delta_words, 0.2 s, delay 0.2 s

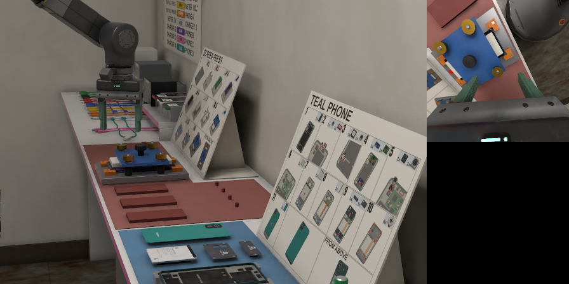R -231 382 1772, 0 100 0, -98 0 18, 80. Base. Camera 498, 0 23 97, 100 -1 0

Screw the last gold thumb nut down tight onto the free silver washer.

R up 39 near 8 ccw 35 close 1 B500500500
